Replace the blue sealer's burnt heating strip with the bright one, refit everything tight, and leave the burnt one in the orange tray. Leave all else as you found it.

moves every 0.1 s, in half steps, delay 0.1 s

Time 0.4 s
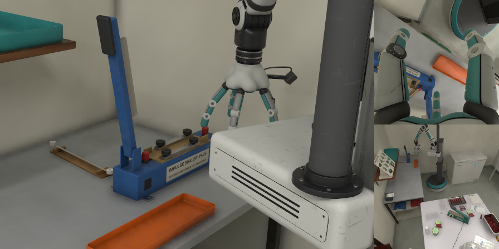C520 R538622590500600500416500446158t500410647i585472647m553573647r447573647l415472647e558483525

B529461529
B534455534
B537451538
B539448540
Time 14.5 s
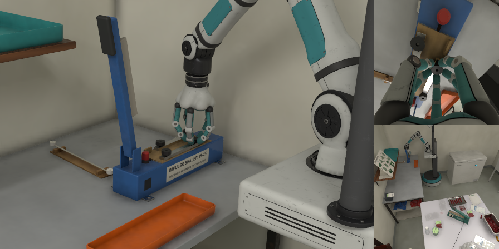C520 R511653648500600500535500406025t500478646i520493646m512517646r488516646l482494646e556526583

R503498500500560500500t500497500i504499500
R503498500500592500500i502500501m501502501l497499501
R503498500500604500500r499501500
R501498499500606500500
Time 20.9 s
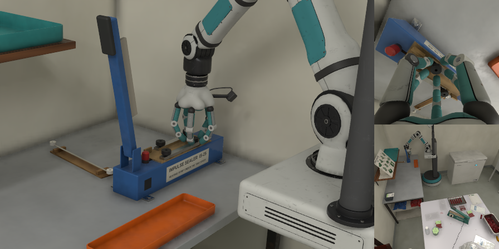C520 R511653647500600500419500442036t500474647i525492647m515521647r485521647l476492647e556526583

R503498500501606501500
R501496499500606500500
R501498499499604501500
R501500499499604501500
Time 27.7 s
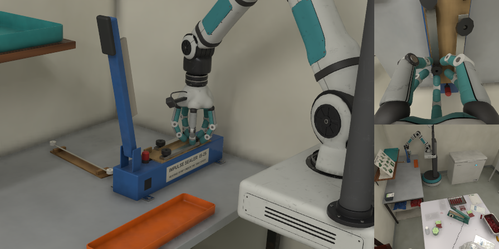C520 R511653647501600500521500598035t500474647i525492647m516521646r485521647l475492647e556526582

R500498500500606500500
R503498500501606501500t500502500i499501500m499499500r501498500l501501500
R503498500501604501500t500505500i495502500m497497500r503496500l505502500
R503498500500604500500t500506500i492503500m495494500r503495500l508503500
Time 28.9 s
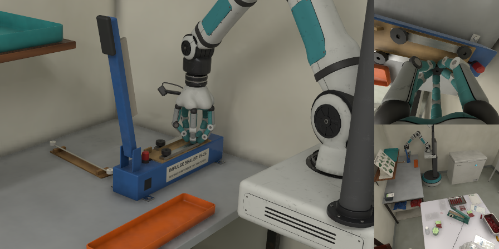C520 R511653647501600500594499533020t500483645i517494646m511515646r489514646l484495645e556526583

R503496500499394501500t500511494r514485488l517505489
R500496500501394501500i481508488
R500496500501394501500
R500496500500394500500
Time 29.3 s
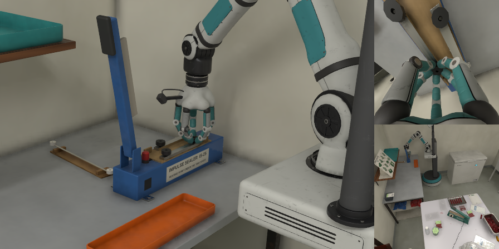C520 R511653647500600500544500590019t500483645i516494646m511515646r489514646l484496645e556526583

R500496500500394500500
R500496500500394500500
R499496499500394500500
R499496499500394500500
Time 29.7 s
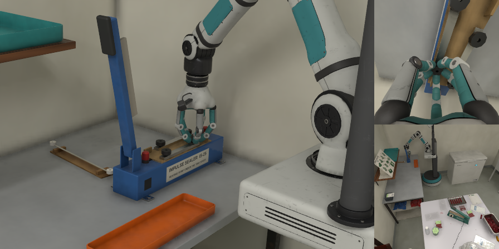C520 R512653648500600500468500595019t500483645i516494646m511515646r489514646l484495645e556526582

R499496499500394500500
R499496499500396500500
R499496499500396500500i482509488r515486488l518505489
R500496497500394500500
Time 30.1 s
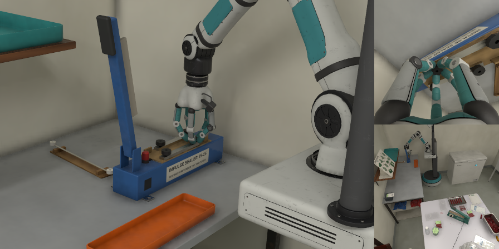C520 R512653648500600500411500545019t500483645i516493646m510515646r488514646l484495645e556526583

R500496497500394500500
R500496497500394500500
R498496496500394500500
R498494496500394500500
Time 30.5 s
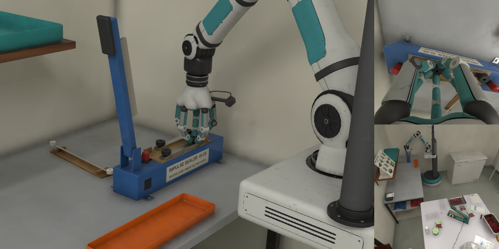C520 R512653648500600500405500469019t500483645i516494646m511515646r489514646l484495645e556526582

R500494497499394501500
R500492497499394501500m490484489r516487488
R501492496500394500500
R501494496500394500500
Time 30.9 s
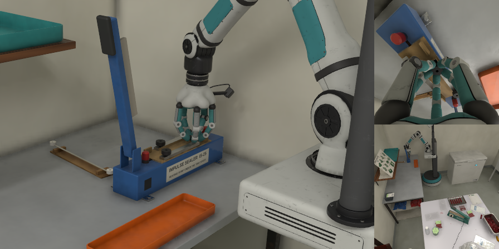C520 R511652648499600500455500411019t500483645i516493646m511514646r490514646l484495645e556525582

R500496497500394500500m488485489l517504490
R501496499500396500500i481511487r514486489l517503490
R503496497500426500500
R503496497500468500500
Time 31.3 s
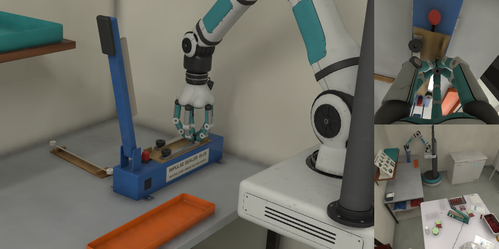C520 R511651648500600500528500404019t500483645i517493646m512514646r490515646l485496645e556525582

Rt500511494i482511488m488486489r513487489l516502491
Rt500507497i487510492m491490493r510491493l511500495
Ri487510491
R503478500500504500500
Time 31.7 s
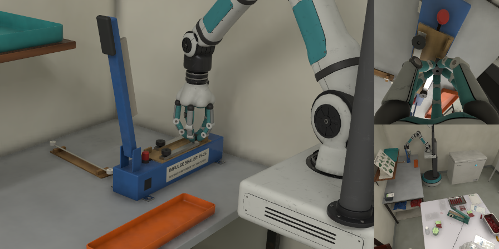C520 R511651647500600500535500406020t500483646i517494646m511515646r490515646l484495645e556525582

R505448497500508500500t500507496l511501494
R516448485500538500500
R531474468500578500500
R540496461500602500500t500508495i485509490m490487491r512489491l513502493
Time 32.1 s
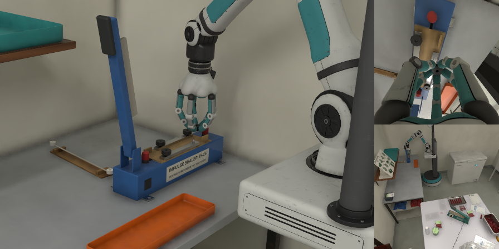C520 R513643645500600500515500401020t500483646i517494646m511515646r490515646l484495645e559522578

R544500459500610500500t500510495i483510489m489486490r513487490l515503492
R543504461500610500500t500511494i481511487m488484488r514486488l517504490
R540510461500610500500
R536522465500610500500
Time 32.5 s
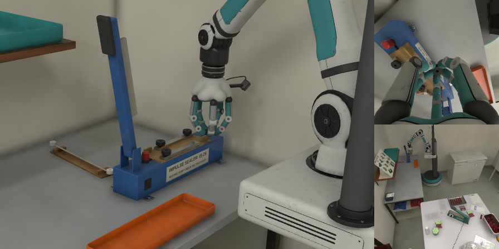C520 R522644637500600500439500420020t500483645i517494646m511515646r490515646l485495645e565518571

R531534471500610500500
R523544477500608500500
R517550483499606501500
R512550489499604501500
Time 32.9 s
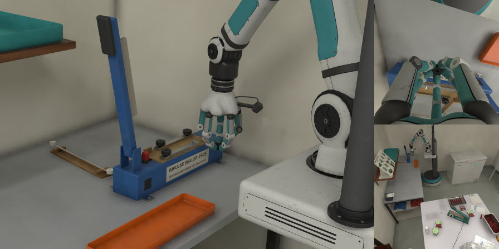C520 R528652631500600501401500489019t500483645i517494646m511515646r490515646l485495645e566517570

R509552492500604500500
R507552495500604500500
R504552496500604500500
R503552497500588500500i480511486l516503490
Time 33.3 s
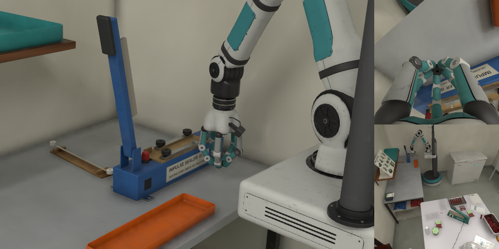C520 R529664630500600500421500561019t500483645i517494646m511515646r490515646l485495645e563520576

R501554499500552500500
R503544500500522500500t500506497i489507493m493490494r508492494l509501495
R503522500t500501500i499501500m499499500r501499500l501500500
Rt500499500i501500500m500501500r500501500l499500500
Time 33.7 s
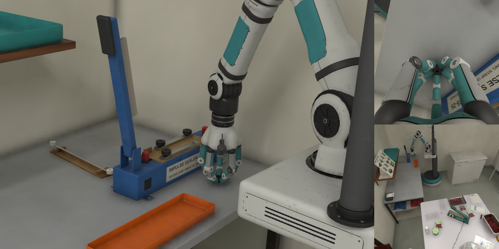C520 R529674629501600500446501584020t500483645i517494646m511515646r489515646l484495645e558525583

Rm500501500
Rt500499499i501500499m500500499r500500499
Rm501500499r500501499l499499499
Rt500495500i504499500m503503500r498503500l496498500
Rt500494501i506499500m504505500r496505500l492497501
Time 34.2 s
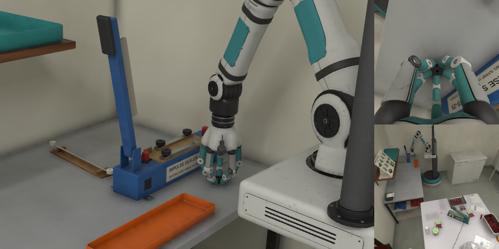C520 R529674629501600500446500584024t500481645i519493646m513517646r488516646l483495645e558525583

Rl494497501
Rt500497501m501502501
Ri501500501r499501501
hold
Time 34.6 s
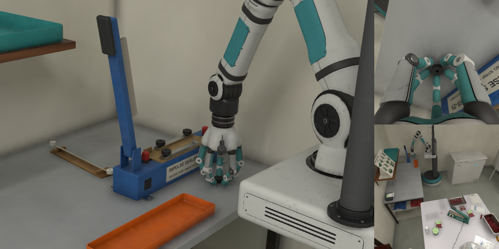C520 R529674629501600500446500584036t500475646i525492646m516521647r484521647l476492646e558525583

hold
Rl499500501
hold
R501486499501506501500
R500458500501518501500
R500434503500542500500
R498428506499576501500
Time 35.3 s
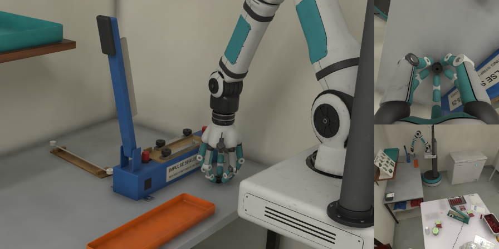C520 R529670629500600501451500587036t500475646i525492647m516521647r484521647l475492647e560523581

R492430515499600501500
R486436522500608500500
R481442531499608499500
R476448540500608500500
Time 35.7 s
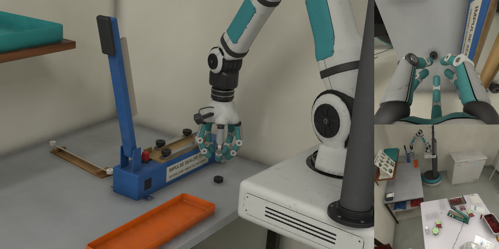C520 R527656632500600500515500599036t500475646i525492647m516521647r484521647l475492647e564519573

R472458547500608500500
R469466550500608500500
R466474553500610500500
R464480556501610501500
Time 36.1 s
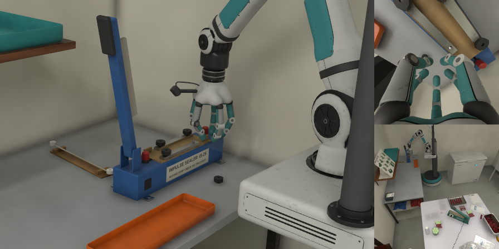C520 R521646642501600500581500558036t500475646i525492647m516521647r484521647l475492647e563520575

R464484556501608501500
R464488556500608500500
R465492557500608500500
R462496558501608501500
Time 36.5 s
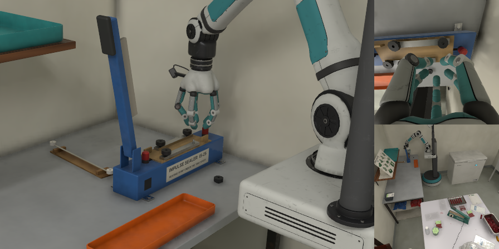C520 R513643654501600499598499482036t500475646i525492647m516521647r484521647l475492647e558525582

R470498546501586501500
R486498522501544501500
R499498504501514501500
hold
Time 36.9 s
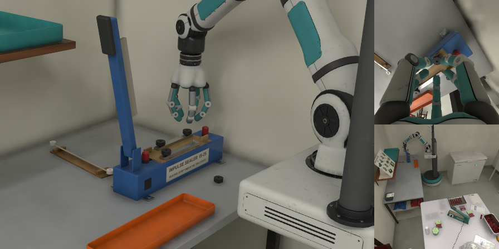C520 R507643664500600499571500430036t500475646i525492647m516521647r484521647l475492647e554530589

hold
R501520499500498500500
R501542499t500501500i498501500m498498500r502498500l503501500
R503550497t500505500i495502500m496496500r504495500l506502500
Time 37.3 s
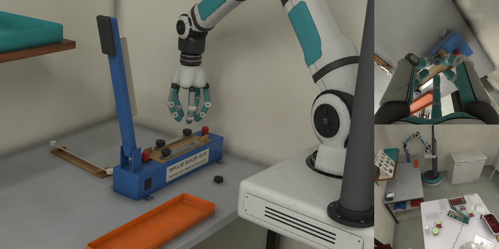C520 R507644664500600500571500429036t500475646i525492647m516521647r484521647l475492647e554531589

R503540497t500508501i495502500m496496500
R501522499t500505500i494502499m496495499r504495499l506502499
Rt500505500i494502500m497495500r504495500l506502500
Rt500503498i497501498m498497498r502497498l503501498
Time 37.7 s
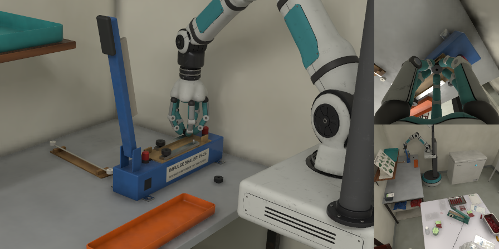C520 R507653663500600500571500430024t500480647i520494647m512517647r488517647l481493647e552534592

R501500499500492500500t500507496i492502495m495493495r505493495l507503495
R501500499500456500500t500511494i486504492m492489492r508489492l512504492
R501498499500418500500t500511494i486504492m492488492r509489492l512504493
R501496499500400500500i486504492r509489492
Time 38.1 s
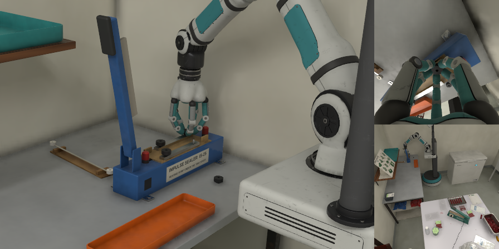C520 R507653663500600500580500440021t500482646i518494646m510515646r489515646l484495645e552534592

R501496499500396500500t500512494i484505491m491486491r510487491l514505492
R501496499501394501500t500514492i482505489m490484489r512485489l516505490
R501496499501394501500i481506489m490483488r512484488l517505490
R503496500500394500500t500514492r513484488
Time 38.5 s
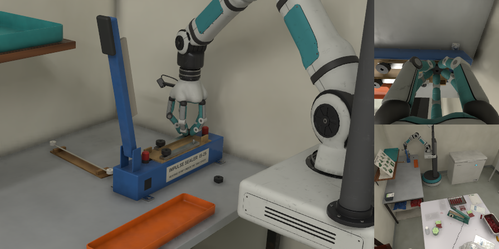C520 R507653663500600500599500511020t500483646i517495646m510515646r489514646l484495645e552534592

R500496500500394500500
R500496500500394500500
R500496500500394500500
R500496500500394500500
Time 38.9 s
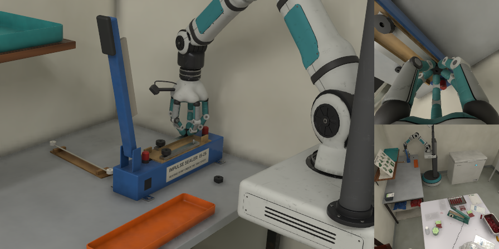C520 R507653663500600500563500578020t500483646i517495646m510515645r489514646l484495645e552534592

R500496500500394500500
R500496500501394501500
R499496499501394501500
R499496499500394500500
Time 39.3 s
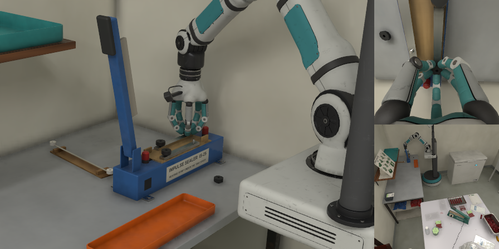C520 R507653663500600500490500599019t500483646i517494646m510515645r489514646l484495645e552533592

R499496499500394500500
R500496497500396500500
R500496497500396500500
R500496497500394500500
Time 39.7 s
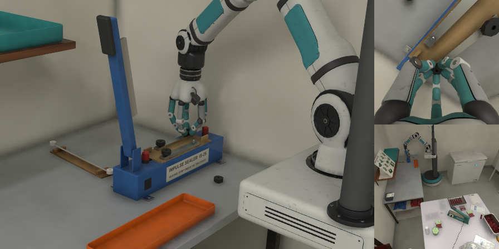C520 R507653664500600500423500564019t500483646i517494646m510515645r489514646l484495645e552533592

R500496497500394500500
R500496497500394500500
R500496497500394500500
R500496497500394500500
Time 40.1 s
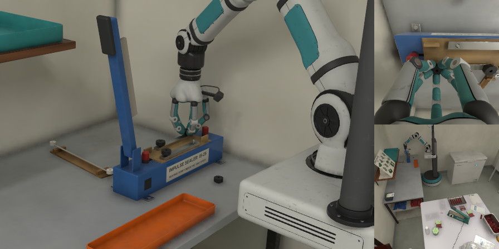C520 R507653664500600500400500491019t500482646i517494646m510515645r489514646l484495645e552534592

R500496497500394500500
R500496497500394500500i482507489m491483490r514485488
R500496497500394500500
R501496496500394500500
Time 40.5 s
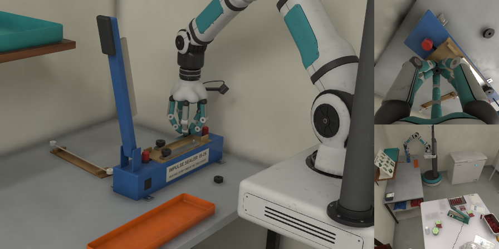C520 R507653664500600500436500423019t500482646i517494646m510515645r489514646l484495645e552534592

R501496496500394500500t500508496i490504494m494490494r508491494l509503495
R503496497500394500500t500501500i499500500m499499500r501499500l501500500
R503496497500404500500t500499500i501500500m500501500r499500500l499500500
R501498499500442500500r499501500
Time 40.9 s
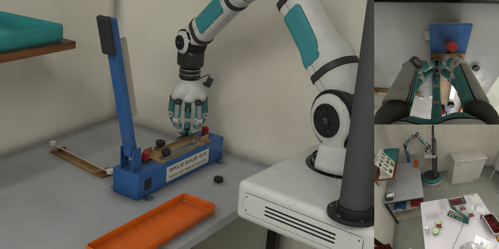C520 R507653664500600500509500400021t500481647i518494646m510515646r489515646l484494646e552533592

R501498499t500500499i500500499m501500499l499500499
Rt500500499i500500499m501500499r500501499
Rt500496499i504498499m503503499r498504499l496499499
R501498499500504500500t500494500i506498500m504505500r497505500l494499501
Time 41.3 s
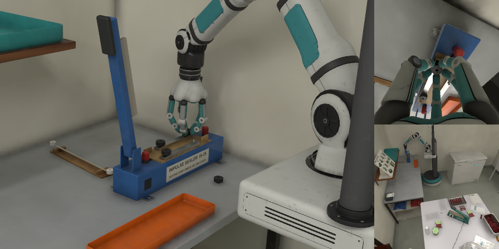C520 R507653663500600500534500406024t500480647i519494646m511517646r488516646l482494645e552533592

R501498499500536500500
R501498499499576501500i503499501m502502501l496499501
R503498500499598501500l498499501
R503498500500604500500
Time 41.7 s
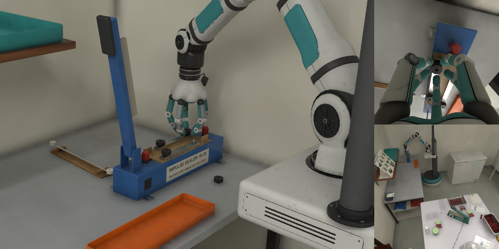C520 R507653663500600500507500400035t500474646i525492646m515521646r485520646l477493646e552533592

R501498499500606500500
R501498499500606500500
R501498499500606500500
R501498499500606500500
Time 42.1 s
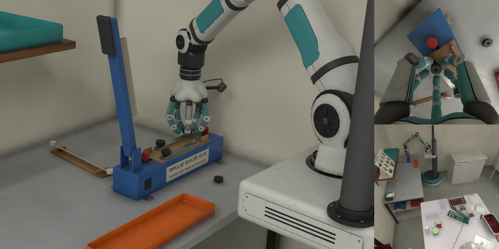C520 R507653663500600500435500424035t500474647i525492646m515521646r485521646l476492647e552533592

R500498500500606500500
R501498501500604500500
R503500500500604500500
R501500499500606500500
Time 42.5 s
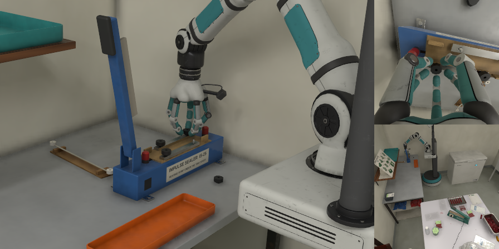C520 R507653663500600500400500492035t500474647i525492646m515521646r485521646l476492647e552533592

R501498499500606500500
R501498499500606500500
R503498500499606501500
R501498499499606501500
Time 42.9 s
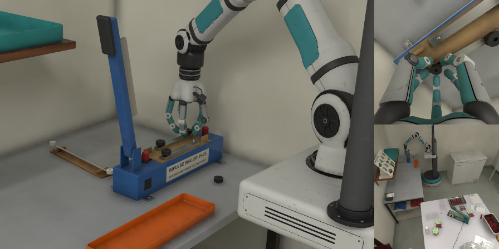C520 R507653663500600500423500564035t500474647i525492646m515521646r485521646l476492647e552533592

R501498499500606500500
R501498499500604500500
R503498500501604501500
R503498500500606500500
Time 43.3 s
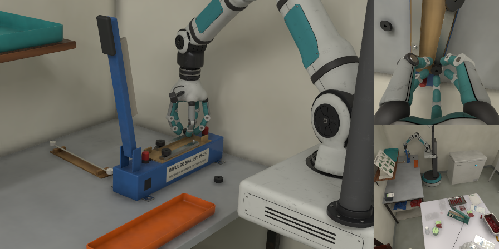C520 R507653663500600500491500600035t500474647i525492646m515521646r485521646l476492647e552534592

R501498499500606500500t500502500i498501500m499499500r501499500l502501500
R501498499500606500500t500505500i495502500m497496500r503497500l505502500
R501498499500606500500t500509500i492503500m495493500r505494501
R501498499500606500500t500505500i495501500m498496500r505493501l505502500
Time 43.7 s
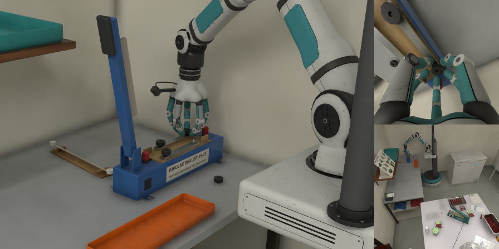C520 R507653663500600500564500577032t500476647i524492647m514520646r486520646l477493647e552533592

R501498499500604500500t500505500i495501500m497496500r503496500l505502500
R501498499500558500500t500501500i499500500m498499499r501498499l501500499
R501498499501476501500t500506497i492503496m494492496r504492495l508502496
R501498499501416501500t500512493i484506490m489486490r509485490l515504491
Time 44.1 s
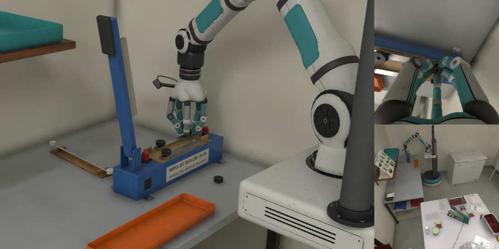C520 R507653663500600500597500523023t500481647i518494647m512516647r489516648l482495647e552534592

R501498499500396500500t500515491i480506487m487481486r512482486l519507488
R501498499500394500500m489481487r512483487l517507489
R501496499500394500500i482505489l516508489
R501496499500394500500m491481488r512484488
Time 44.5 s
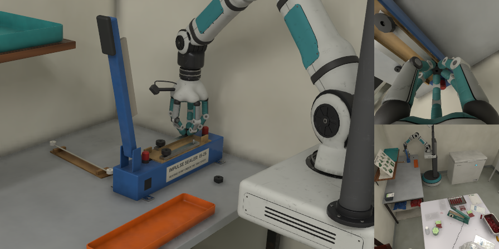C520 R507653663500600500561500579019t500483646i517495645m509516646r490514646l484494645e552533592

R500496500500394500500
R500496500500396500500i482504489l516508490
R500496500500396500500
R499496499500394500500
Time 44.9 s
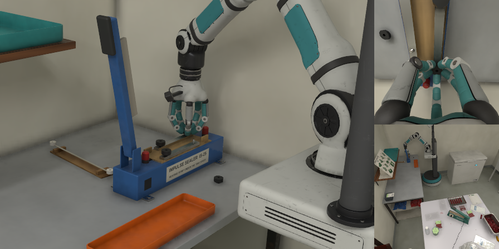C520 R507653663500600500488500599019t500483646i517495645m510516646r490514646l484494645e552533592

R499496499500394500500m492480488l515509490
R500496497501394501500
R500496497501394501500
R500496497500394500500
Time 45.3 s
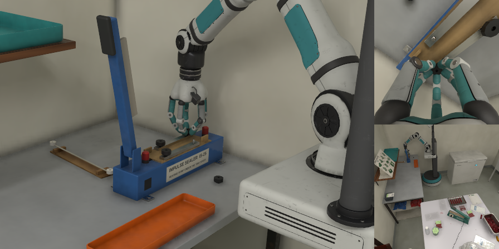C520 R507653664500600500422500562019t500483646i516494645m510515646r490514646l484494645e552533592

R500496497500394500500
R500496497500394500500
R500496497500394500500
R500496497500394500500
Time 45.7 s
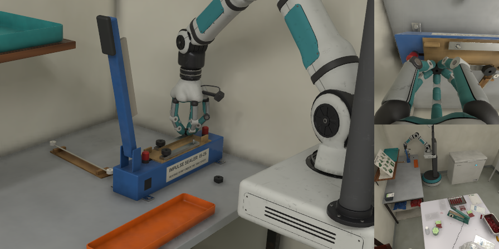C520 R507653664500600500401500489019t500483646i516494645m511515646r490514646l484495645e552533592

R500496497500394500500r510483489l515509490
R500496497500394500500
R500496497500394500500
R501496496501394501500
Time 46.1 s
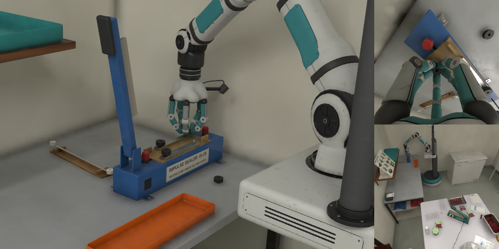C520 R507653664500600500438500422019t500482646i517494646m511515646r490514646l484495645e552534592

R501496496501394501500t500507496i490503495m496490494r505492495l508505495
R501496499500396500500t500501500i499500500m499500500r500500501l501500500
R501496499500408500500t500499500i501500500m500501500r500501500l499500500
R501496499500446500500r500501500
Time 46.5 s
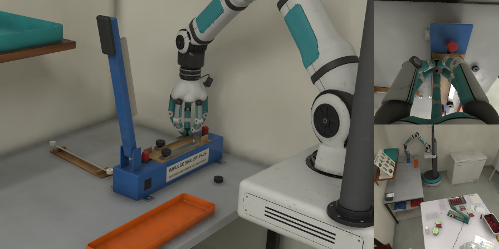C520 R507653664500600500510500401021t500481646i517494646m511515646r490515646l484494646e552533592

R501498499500482500500t500499499i500500499m501500499r500500499l499501499
Ri500499499r499501499l499501499
R501498499t500495500i504498500m503503500r497504500l495499500
R501498499500506500500t500495500i506498500m504505500r496505500l493498500
